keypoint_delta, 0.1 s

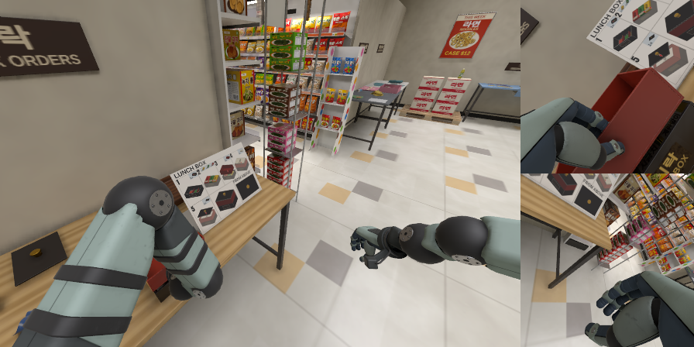R 276 473 311, 0 100 0, -11 0 99, 21, tips 13 23 104, 18 56 106, 3 56 105, -10 57 102. L -265 577 352, -25 92 31, 57 40 -72, 0, tips 13 -33 104, 18 -45 105, 4 -42 105, -10 -40 102. Base. Camera 695, 0 56 83, 100 0 0

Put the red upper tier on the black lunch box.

R500500500501500495500500504t500499500i500500500m500500500r500500500 L500500500499499500499499500t496469483i498520489m501513492r501504498 B500500500
